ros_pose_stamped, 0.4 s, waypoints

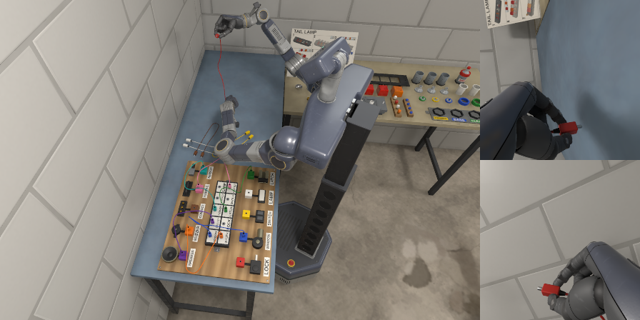R 611 -154 554, 2 94 -34, 93 11 36, 3, tips 15 33 124, 16 57 125, 7 45 63, -10 43 56, -22 42 51. L 614 -192 79, 71 -19 -67, 26 96 0, 2, tips 15 -35 124, 16 -58 125, 6 -44 66, -10 -40 59, -21 -40 53. Base. Camera -137 907 1289, 32 -53 -79, -86 -51 0
right_pose: {position: {x: 0.6114, y: -0.1537, z: 0.5536}, orientation: {x: -0.461, y: -0.676, z: -0.483, w: 0.312}}
right_gripper: {position: 0.0026}
right_thumb: {thumb_x: 0.0148, thumb_y: 0.0334, thumb_z: 0.1239}
right_index: {index_x: 0.0159, index_y: 0.0571, index_z: 0.1254}
right_middle: {middle_x: 0.0067, middle_y: 0.0449, middle_z: 0.0627}
right_ring: {ring_x: -0.0104, ring_y: 0.0432, ring_z: 0.0560}
right_little: {little_x: -0.0219, little_y: 0.0415, little_z: 0.0510}
left_pose: {position: {x: 0.6144, y: -0.1921, z: 0.0793}, orientation: {x: 0.121, y: 0.906, z: -0.053, w: 0.401}}
left_gripper: {position: 0.0016}
left_thumb: {thumb_x: 0.0151, thumb_y: -0.0347, thumb_z: 0.1243}
left_index: {index_x: 0.0164, index_y: -0.0584, index_z: 0.1252}
left_middle: {middle_x: 0.0061, middle_y: -0.0443, middle_z: 0.0664}
left_ring: {ring_x: -0.0095, ring_y: -0.0399, ring_z: 0.0586}
left_little: {little_x: -0.0213, little_y: -0.0403, little_z: 0.0530}
base: {forward: 0.0000, left: 0.0000, turn_left: 0.000}

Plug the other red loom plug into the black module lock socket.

right_pose: {position: {x: 0.5948, y: -0.1509, z: 0.4954}, orientation: {x: -0.466, y: -0.776, z: -0.395, w: 0.159}}
right_gripper: {position: 0.0000}
right_thumb: {thumb_x: 0.0164, thumb_y: 0.0465, thumb_z: 0.1199}
right_index: {index_x: 0.0179, index_y: 0.0450, index_z: 0.1214}
right_middle: {middle_x: 0.0067, middle_y: 0.0449, middle_z: 0.0626}
right_ring: {ring_x: -0.0108, ring_y: 0.0427, ring_z: 0.0556}
right_little: {little_x: -0.0215, little_y: 0.0415, little_z: 0.0510}
left_pose: {position: {x: 0.5469, y: -0.1552, z: 0.1372}, orientation: {x: 0.128, y: 0.905, z: -0.057, w: 0.402}}
left_gripper: {position: 0.0000}
left_thumb: {thumb_x: 0.0161, thumb_y: -0.0483, thumb_z: 0.1196}
left_index: {index_x: 0.0178, index_y: -0.0461, index_z: 0.1206}
left_middle: {middle_x: 0.0061, middle_y: -0.0454, middle_z: 0.0628}
left_ring: {ring_x: -0.0105, ring_y: -0.0415, ring_z: 0.0562}
left_little: {little_x: -0.0213, little_y: -0.0413, little_z: 0.0510}
base: {forward: -0.0001, left: 0.0001, turn_left: 0.000}
